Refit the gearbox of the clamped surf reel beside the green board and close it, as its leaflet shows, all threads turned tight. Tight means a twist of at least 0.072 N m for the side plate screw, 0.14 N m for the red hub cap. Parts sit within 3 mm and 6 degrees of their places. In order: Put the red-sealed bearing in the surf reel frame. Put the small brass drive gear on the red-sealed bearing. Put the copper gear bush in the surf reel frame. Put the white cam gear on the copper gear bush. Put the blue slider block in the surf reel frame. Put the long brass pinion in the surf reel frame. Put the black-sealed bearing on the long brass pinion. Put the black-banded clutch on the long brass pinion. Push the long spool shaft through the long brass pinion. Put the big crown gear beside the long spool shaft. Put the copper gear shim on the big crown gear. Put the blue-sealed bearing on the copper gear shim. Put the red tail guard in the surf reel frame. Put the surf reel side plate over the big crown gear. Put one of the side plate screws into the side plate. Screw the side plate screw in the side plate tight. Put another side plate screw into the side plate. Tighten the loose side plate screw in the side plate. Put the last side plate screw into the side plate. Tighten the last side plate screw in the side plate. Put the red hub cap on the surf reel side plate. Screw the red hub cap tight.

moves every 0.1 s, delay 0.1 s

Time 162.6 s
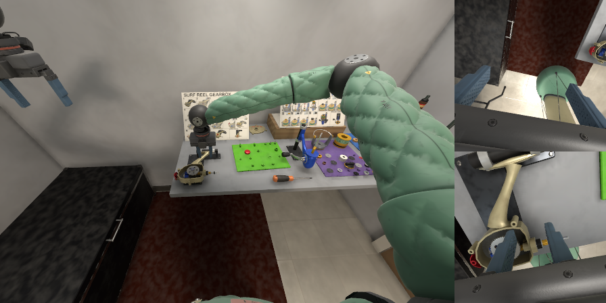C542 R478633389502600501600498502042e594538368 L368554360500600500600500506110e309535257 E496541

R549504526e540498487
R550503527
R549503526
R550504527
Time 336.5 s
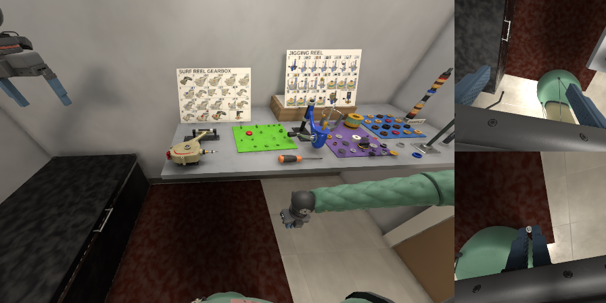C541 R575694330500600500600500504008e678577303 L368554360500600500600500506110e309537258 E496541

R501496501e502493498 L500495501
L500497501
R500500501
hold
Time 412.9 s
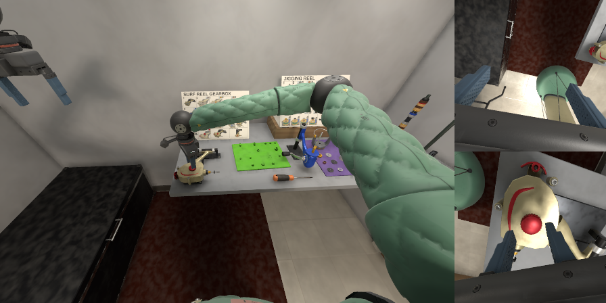C542 R461630374500600500446500584044e584552372 L368553360500600500600500506110e309535257 E496541

R507459479
R509464473
R509469470499500500500
R508479475
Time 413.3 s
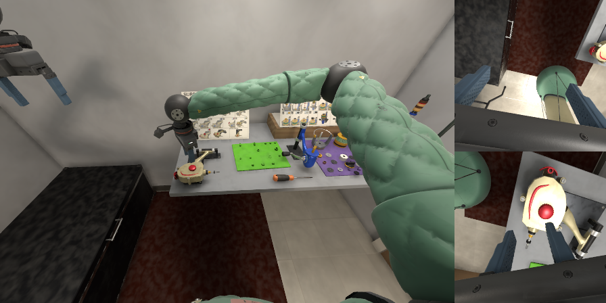C542 R463613365500600501446499584044e587542370 L368553360500600500600500506110e309535257 E496541

R505485483
R503493492
hold
hold
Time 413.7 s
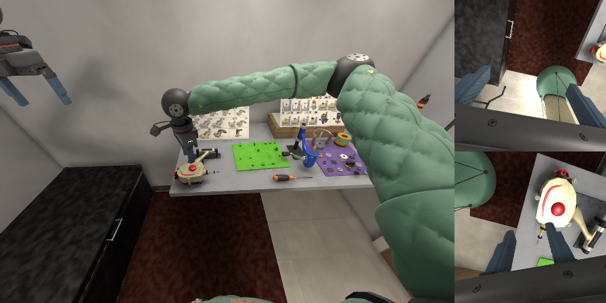C542 R465607358500600500447500585044e589538369 L368553360500600500600500506110e309535258 E496541

hold
hold
hold
hold
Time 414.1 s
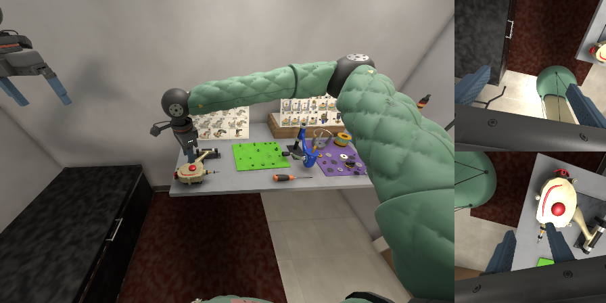C542 R465608358500600500446500584044e589538369 L368553360500600500600500506110e309535257 E496541

hold
hold
hold
hold
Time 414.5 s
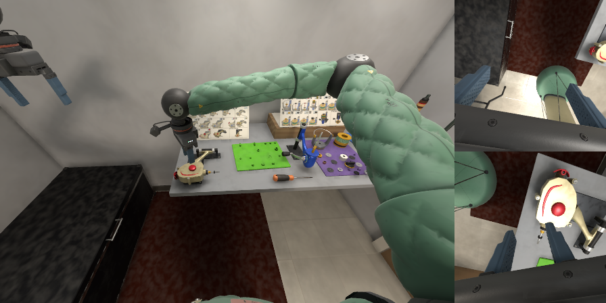C542 R465608358500600500446500584044e589538369 L368553360500600500600500506110e309535257 E496541

done
